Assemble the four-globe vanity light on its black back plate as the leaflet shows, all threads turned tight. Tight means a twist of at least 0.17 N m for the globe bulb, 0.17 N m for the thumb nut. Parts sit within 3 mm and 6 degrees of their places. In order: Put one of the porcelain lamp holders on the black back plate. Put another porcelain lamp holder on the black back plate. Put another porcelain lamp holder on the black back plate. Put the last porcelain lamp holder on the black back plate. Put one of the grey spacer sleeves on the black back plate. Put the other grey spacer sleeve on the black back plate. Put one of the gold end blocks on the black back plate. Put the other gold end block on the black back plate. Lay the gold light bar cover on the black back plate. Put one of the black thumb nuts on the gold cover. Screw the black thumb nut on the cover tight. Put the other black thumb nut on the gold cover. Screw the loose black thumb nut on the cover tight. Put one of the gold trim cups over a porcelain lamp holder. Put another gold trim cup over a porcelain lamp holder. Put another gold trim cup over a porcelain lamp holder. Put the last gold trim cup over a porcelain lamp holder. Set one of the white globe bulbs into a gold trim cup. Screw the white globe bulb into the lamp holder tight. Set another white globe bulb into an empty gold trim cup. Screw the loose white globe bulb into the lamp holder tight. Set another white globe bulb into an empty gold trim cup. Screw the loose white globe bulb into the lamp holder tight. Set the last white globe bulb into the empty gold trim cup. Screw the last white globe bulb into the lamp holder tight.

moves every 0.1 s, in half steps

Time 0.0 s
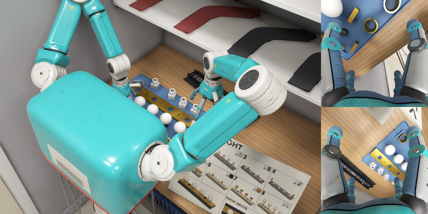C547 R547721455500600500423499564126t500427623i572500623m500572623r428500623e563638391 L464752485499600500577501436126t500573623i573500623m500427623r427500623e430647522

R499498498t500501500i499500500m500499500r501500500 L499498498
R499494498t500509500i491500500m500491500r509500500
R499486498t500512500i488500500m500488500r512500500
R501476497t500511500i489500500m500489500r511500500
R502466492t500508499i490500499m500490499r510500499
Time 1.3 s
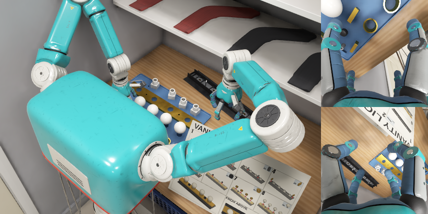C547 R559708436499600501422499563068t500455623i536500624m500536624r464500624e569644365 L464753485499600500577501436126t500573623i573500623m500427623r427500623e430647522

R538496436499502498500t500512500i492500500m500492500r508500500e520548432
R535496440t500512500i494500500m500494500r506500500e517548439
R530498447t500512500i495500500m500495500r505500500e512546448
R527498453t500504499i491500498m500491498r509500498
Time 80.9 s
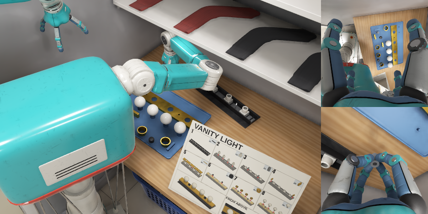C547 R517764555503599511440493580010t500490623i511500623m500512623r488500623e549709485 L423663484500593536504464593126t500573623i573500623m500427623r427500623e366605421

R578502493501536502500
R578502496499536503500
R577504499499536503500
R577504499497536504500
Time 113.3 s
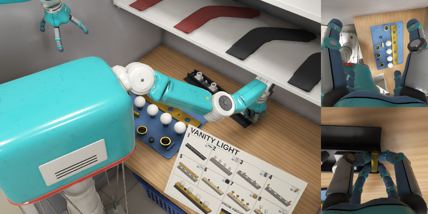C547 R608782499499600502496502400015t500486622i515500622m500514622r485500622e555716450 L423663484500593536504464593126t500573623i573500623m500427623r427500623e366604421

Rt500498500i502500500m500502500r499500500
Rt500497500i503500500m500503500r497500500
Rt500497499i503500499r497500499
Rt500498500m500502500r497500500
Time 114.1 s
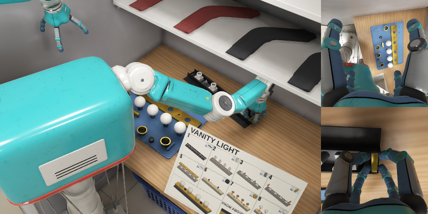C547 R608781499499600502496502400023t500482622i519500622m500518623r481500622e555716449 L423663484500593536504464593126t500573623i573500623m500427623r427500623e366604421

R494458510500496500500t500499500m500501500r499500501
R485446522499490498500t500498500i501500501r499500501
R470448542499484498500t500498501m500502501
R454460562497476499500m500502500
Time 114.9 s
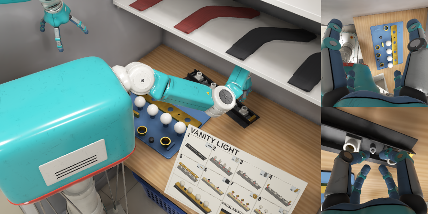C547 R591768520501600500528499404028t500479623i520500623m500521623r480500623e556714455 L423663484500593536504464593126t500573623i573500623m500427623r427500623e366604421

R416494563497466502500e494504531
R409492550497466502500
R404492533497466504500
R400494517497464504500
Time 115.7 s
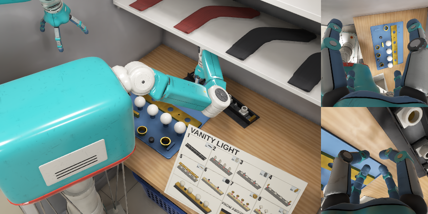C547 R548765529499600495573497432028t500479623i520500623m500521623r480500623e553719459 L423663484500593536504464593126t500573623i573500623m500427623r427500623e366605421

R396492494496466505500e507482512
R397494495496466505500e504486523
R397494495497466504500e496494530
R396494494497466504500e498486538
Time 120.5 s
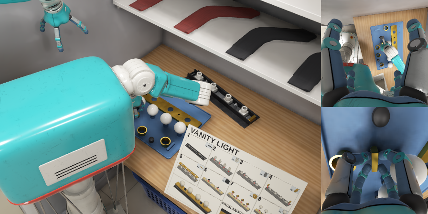C547 R475781502507599509594490532020t500484623i517500624m500517623r483500623e541727478 L423663484500593536504464593126t500573623i573500623m500427623r427500623e366604421

Rt500500499i499500500m500497500
Rt500504498i493500497m500493497r507500497
Rt500509495i486500493m500487493r512500493
Rt500512494i482500490m500483490r516500490
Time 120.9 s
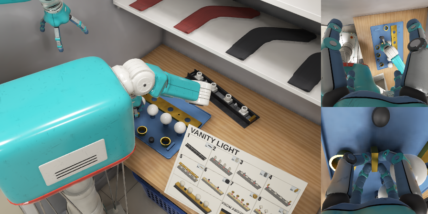C547 R475781502507599509594490532016t500486623i515500623m500515623r485500623e541727478 L423663484500593536504464593126t500573623i573500623m500427623r427500623e366604421

R500496500
R500488500500498500500m500485492r515500492
R496480497i485500492
R483478491502500499500m500486493
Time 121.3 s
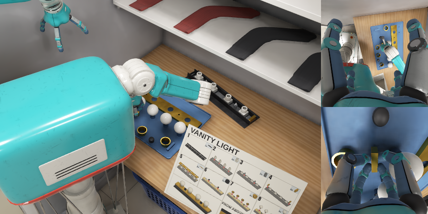C547 R474779501507599509594490533015t500486623i515500623m500514622r486500623e541726478 L423663484500593536504464593126t500573623i573500623m500427623r427500623e366604421

R465478487
R443482500500500500500
R424490515498500501500
R419502527
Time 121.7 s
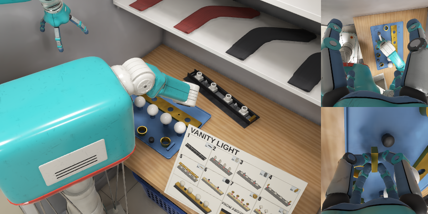C547 R461776503507599510594490533015t500486623i515500623m500514622r486500623e530734484 L423663484500593536504464593126t500573623i573500623m500427623r427500623e366604421

R425512530e426530539
R447516525
R469514519
R487508510
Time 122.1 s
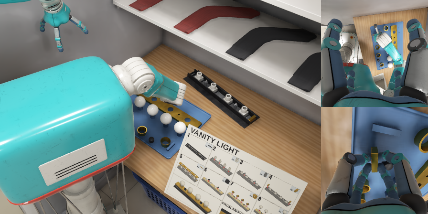C547 R450779508507599509594490533015t500486623i515500623m500514622r486500623e518739490 L422663484500593536504464593126t500573623i573500623m500427623r427500623e366604421

hold
hold
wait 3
R503498501
hold
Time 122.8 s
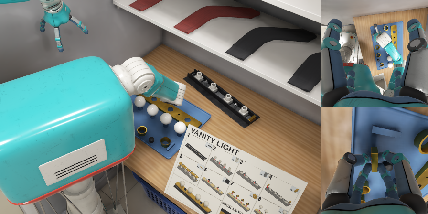C547 R451780508507599510594490533015t500486623i515500623m500514622r486500623e518739490 L422663484500593536504464593126t500573623i573500623m500427623r427500623e366604421

hold
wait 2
R499502498
R499506498
R502506499i485499492r515499492
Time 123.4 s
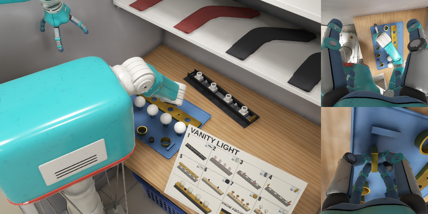C547 R451781508507599510594490533015t500486623i515500623m500514622r486500623e518739490 L422663484500593536504464593126t500573623i573500623m500427623r427500623e366604421

R502506499i485499492r515499492
R500506500i485499492r515499492
R500498500i485499492r515499492
Ri485498492r515498492
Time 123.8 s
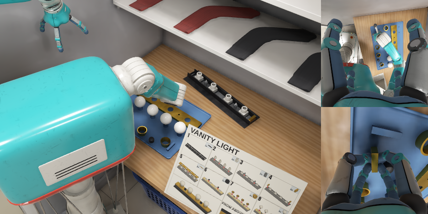C547 R451781508507599510594490533015t500486622i515500623m500515622r486500622e518739489 L423663484500593536504464593126t500573623i573500623m500427623r427500623e366604421

R500498500i485498492r515498492
Ri485498492r515498492
Ri485498492r515498492
Ri485498492r515498492
Rt500508496i489499494m500489494r511499494
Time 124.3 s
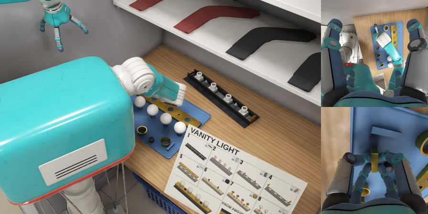C547 R451781508507599510594490533015t500486622i515500623m500515622r486500622e518739489 L422663484500593536504464593126t500573623i573500623m500427623r427500623e366604421

Rt500503498i496500498m500496498r504500498
Rt500499500i501500500m500501500r499500500
Rt500498500i502500500m500502500r498500500
Rt500497500i503500500m500503500r497500500
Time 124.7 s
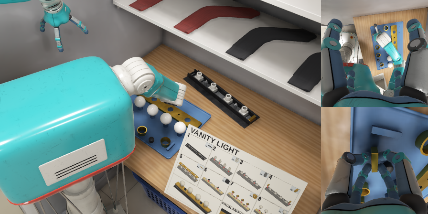C547 R451781508507599510594490533019t500484623i517500623m500517623r484500623e518739489 L422663484500593536504464593126t500573623i573500623m500427623r427500623e366604421

Rt500496500i504500500m500504500r496500500
Rt500487500i512500500m500512500r487500500
hold
Rt500492500i508500500r491500500
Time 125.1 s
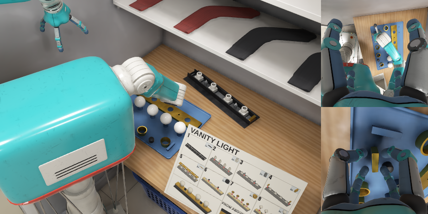C547 R451781508507599510594490533040t500473623i526500623m500526623r473500623e518739489 L422663484500593536504464593126t500573623i573500623m500427623r427500623e366604421

Rm500504500
R501496497
R501484497
R502470499498500501500
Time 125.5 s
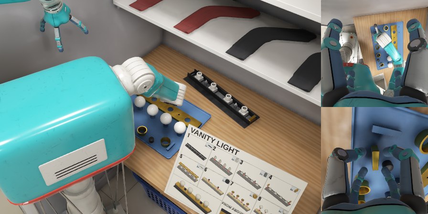C547 R451779508507599509594490533044t500472623i528500623m500529623r471500623e518739489 L423663484500593536504464593126t500573623i573500623m500427623r427500623e366604421

R504456500495500503500
R508452498492500507500
R511462496490500508500
R513476495490500508500
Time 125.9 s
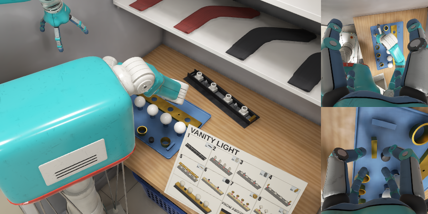C547 R453771507503600503594496534044t500472623i528500623m500529623r471500623e520738491 L422663484500593536504464593126t500573623i573500623m500427623r427500623e366604421

R511488496492500507500
R508496498496500505500
R503498498497500502500
hold
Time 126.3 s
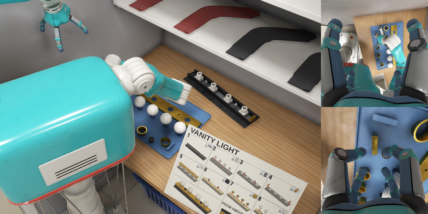C547 R454770507500600500594500534044t500472623i528500623m500529623r471500623e522737489 L423663484500593536504464593126t500573623i573500623m500427623r427500623e366604421

hold
hold
R497510502t500504500i496500500m500496500r504500500
R493522504
R489532504502500499500t500504500i496500500m500496500r504500500
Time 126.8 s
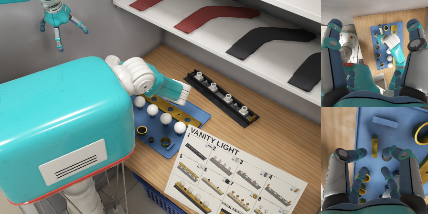C547 R453773507500600500594500534039t500474623i526500623m500527623r473500623e522737489 L423663484500593536504464593126t500573623i573500623m500427623r427500623e366604421

R487538505i497500499m500497499r503500499
R491534505t500505498i491500497m500492497r509500497
R497524502t500501500i497500500m500498500r502500500
R500512500t500505499i493500498m500493498r507500498
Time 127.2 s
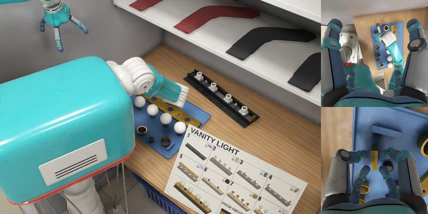C547 R451780508500600500594500534029t500478622i520500621m500521621r479500621e520739488 L422663484500593536504464593126t500573623i573500623m500427623r427500623e366604421

Rt500499501i501500501m500501501r499500501
Rt500498501i504500501m500503501r497500501
Ri505500502m500504502
Rt500503500i498500501m500499501r501500501
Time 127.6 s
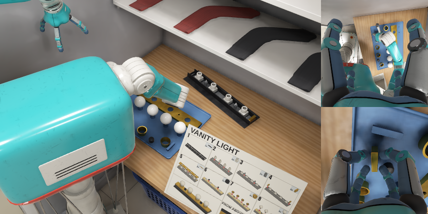C547 R451781508500600500594500534032t500477623i522500622m500522622r478500622e520739487 L422663484500593536504464593126t500573623i573500623m500427623r427500623e366604421

Rm500497501r503500501
Rt500504500m500496500
Rt500504500i495500500m500495500r504500500
Rt500504501i495500500m500495500r505500500
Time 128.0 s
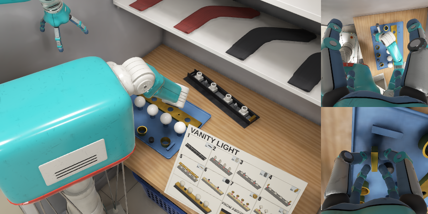C547 R451781508500600500594500534024t500482623i518500623m500519623r480500623e520739487 L422663484500593536504464593126t500573623i573500623m500427623r427500623e366604421

Rt500504500i495500500m500495500r505500500
Rt500501500i499500500m500495500r505500500
Rt500501499i498500499m500499499r502500499
Rt500506497i492500496m500493496r507500496
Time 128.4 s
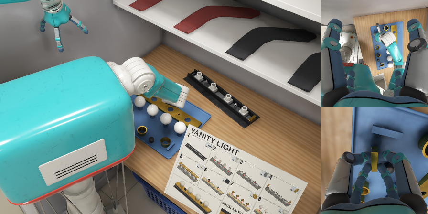C547 R451781508500600500594500534019t500483623i516500623m500516623r484500624e520739487 L422663484500593536504464593126t500573623i573500623m500427623r427500623e366604421

Rt500510496i485500493m500487493r513500493
R500496500t500512494i482500490m500484491r516500491
R501484502i484500491r515500492e503492510
R505466504497500504500
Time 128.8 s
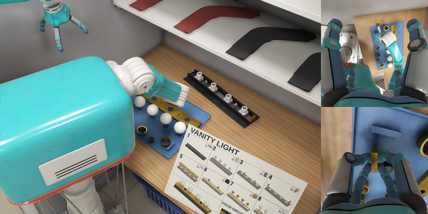C547 R451779509500600500594500534015t500486622i514500622m500514622r485500622e520739488 L422663484500593536504464593126t500573623i573500623m500427623r427500623e366604421

R515444515494498510500t500510495m500486493
R530428525492494514500
R547422536488490520500e565432519
R562424541485488527500e582418507
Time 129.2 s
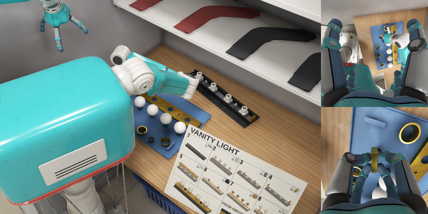C547 R459764515488599492591514538015t500486622i514500622m500514622r485500622e529730491 L422663484500593536504464593126t500573623i573500623m500427623r427500623e366604421

R581438540484486529500e584430474
R599454530486482528500e578444447
R609472515492482523500e569456434
R609488503496480518500
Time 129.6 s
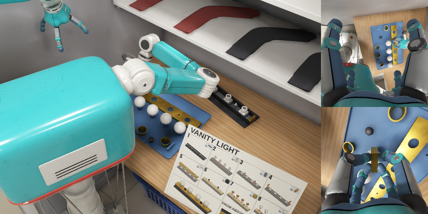C547 R479756520471594481581535547015t500486622i514500622m500514622r485500622e546717482 L423663484500593536504464593126t500573623i573500623m500427623r427500623e366604421

R611496494502480512500
R611498489508480510500
R608500488510478506500
R610502492514476504500
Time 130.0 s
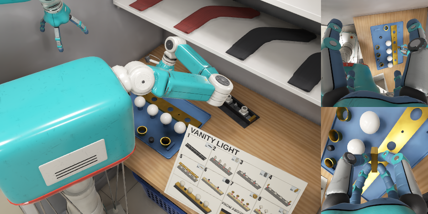C547 R503756518467592481569537561015t500486622i514500622m500514622r485500622e556710466 L423663484500593536504464593126t500573623i573500623m500427623r427500623e366604421

R608504504519476501500
R605506520523476501500
R594512542526476502500
R580516561528474501500
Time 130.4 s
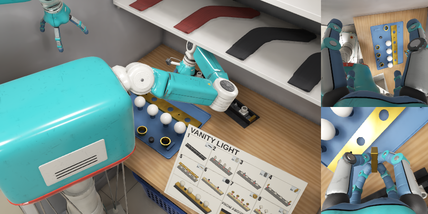C547 R524758525467594492556526578015t500486622i514500622m500514622r485500622e558708457 L423663484500593536504464593126t500573623i573500623m500427623r427500623e366604421

R562518580527472499500
R553520592525472495500
R541522594524472494500
R535524597521470493500
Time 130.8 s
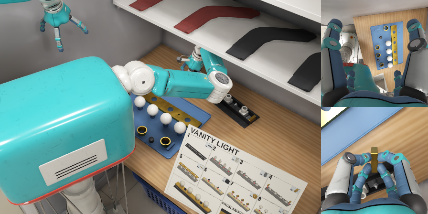C547 R535763546470595503539509592015t500486622i514500622m500514622r485500622e555710469 L423663484500593536504464593126t500573623i573500623m500427623r427500623e366604421

R532526599517468489500
R532524599515466485500
R532524594512468484500
R529524582507472484500
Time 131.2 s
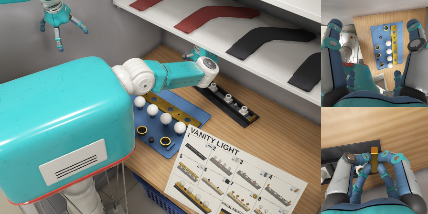C547 R543769568478597507516497599015t500486622i514500622m500514622r485500622e545710489 L422663484500593536504464593126t500573623i573500623m500427623r427500623e366604421

R520518557504478486500
R512510534504486491500
R506502515
hold
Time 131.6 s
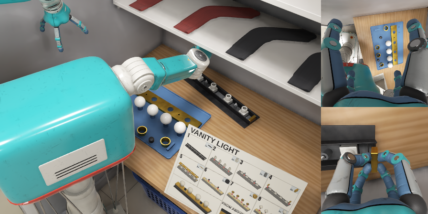C547 R545771575483598508507494600015t500486622i514500622m500514622r485500622e537709500 L422663484500593536504464593126t500573623i573500623m500427623r427500623e366604421

hold
hold
R500498500499500498500
R499502498
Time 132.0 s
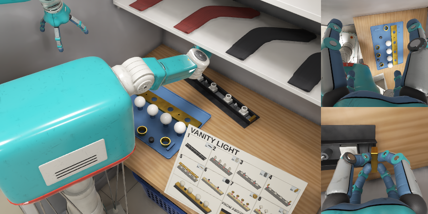C547 R545771575484598507507494600015t500486622i514500622m500514622r485500622e537709500 L422663484500593536504464593126t500573623i573500623m500427623r427500623e366604421

R498506497498500501500
R498508497
R499508498
R502508499
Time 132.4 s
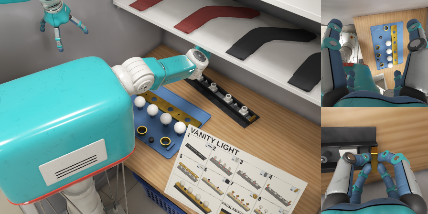C547 R545773575483598506507495600015t500486622i514500622m500514622r485500622e536710501 L422663484500593536504464593126t500573623i573500623m500427623r427500623e366604421

R502506499
R500502500
R501500502
R503498501501500497500
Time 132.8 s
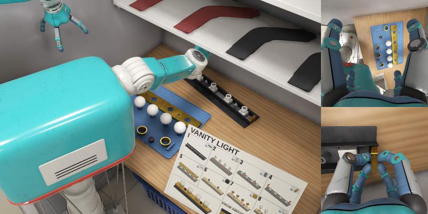C547 R545774575483598507507494600015t500486622i514500622m500514622r485500622e535710502 L423663484500593536504464593126t500573623i573500623m500427623r427500623e366604421

R502498499502502495500
R501502497505502493500i484499492m501486493r514499493
R499504498509500491500
R499506498
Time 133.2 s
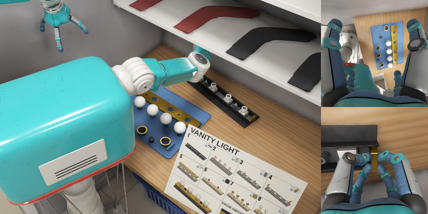C547 R545775575489599511507490599015t500486622i514500623m500514622r485500622e538711498 L422663484500593536504464593126t500573623i573500623m500427623r427500623e366604421

R499506498503500498500i484499491m501486493r514499493
R500508500
R502508499i484499491m501486493r514499493
R502508499i484499491m501486493r514499493
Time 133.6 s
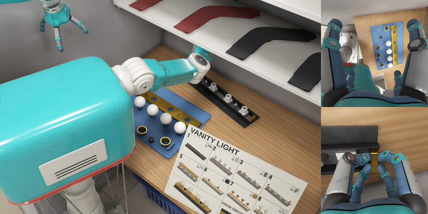C547 R545777575489599512507489599015t500486622i514500622m500514622r485500622e538712497 L422663484500593536504464593126t500573623i573500623m500427623r427500623e366604421

R501506497i484499491m501486493r514499493
R501504497i484499491m501486493r514499493
R501500497499500498500i484499491m501486493r514499493
R500498500492500493500i484499491m501486493r514499493
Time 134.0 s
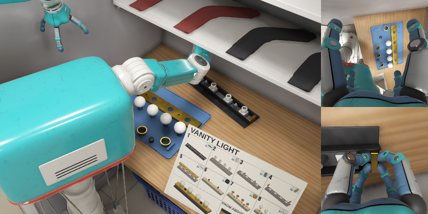C547 R545779574490599511507490599015t500486622i514500623m500514622r485500622e538713497 L423663484500593536504464593126t500573623i573500623m500427623r427500623e366604421

R498500501485500490500i484499491m501486493r514499493
R497504502485500490500t500511494i484499491m501487493r514499493
R497508502487500489500i484499491m501487493r514499493
R498508501i484499491m501487493r514498493
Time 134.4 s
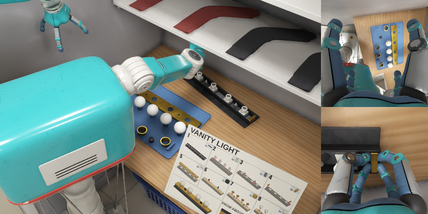C547 R544780575498600501507499600015t500486622i514500622m500514622r485500622e532712504 L422663484500593536504464593126t500573623i573500623m500427623r427500623e366604421

R500506500i484498491m501486493r514498493
Ri484498491m501486493r514498493
Ri484498491m501486493r514498493
Ri484498491m502486493r514498493
Ri484498491m502487493r514498493
Ri484498491m502487493r514498493
Ri484498491m502486493r514498493
Rt500506498i491499496m501492497r508499497
Rt500501500i499500500m500499500r501500500
Rt500499500i501500500m500501500r499500500
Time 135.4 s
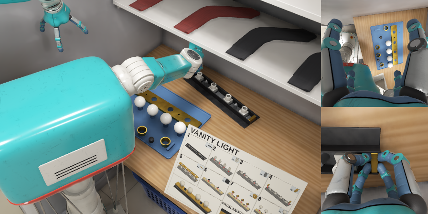C547 R544780575498600501507499600017t500485623i515500623m500515623r485500623e531712505 L422663484500593536504464593126t500573623i573500623m500427623r427500623e366604421

R499502498t500498500i502500500m500502500r498500500
Rt500497499i503500499m500503499r497500499
Rr497500500
Rt500498499r496500500
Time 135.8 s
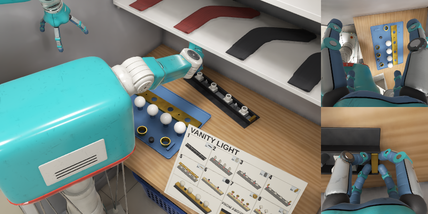C547 R544781575499600501507499600022t500483622i518500622m500518622r484500622e531712505 L422663484500593536504464593126t500573623i573500623m500427623r427500623e366604421

Rt500497500i502500500m500502500
R500496500t500497501i501500500m500501500r495500501
R500486500
R501476502t500497502r495500502
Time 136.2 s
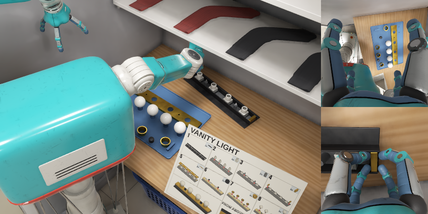C547 R544779575498600501507499600025t500481622i519500622m500519622r480500622e531712504 L423663484500593536504464593126t500573623i573500623m500427623r427500623e366604421

R503472501t500499501r498500501
R502476499i501500501m500501501r500500501
hold
hold
